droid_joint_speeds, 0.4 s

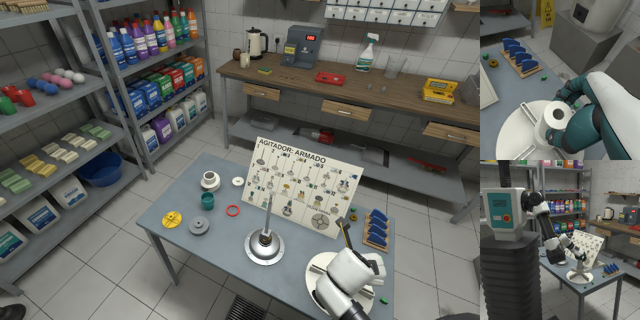R joints -30 24 117 -21 -87 126, 250 -441 164, 36 -10 -93, -26 -96 0, 35, tips 14 20 124, 24 70 126, 6 70 125, -10 41 58, -21 39 53. Torso joints 455. Base. Head -18 42. Camera 68 -31 845, 71 -23 -67, -31 -95 0

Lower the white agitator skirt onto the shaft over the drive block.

[0.08, 0.36, 0.46, 0.31, -0.45, -0.10, 0.80, 0.002, 0.011, -0.003, -0.002, -0.006, -0.004, 0.000, -0.007, -0.004, -0.002, 0.002, -0.002, 0.000, 0.000, 0.000, 0.000, 0.000, 0.000, 0.000, 0.00, 0.00]
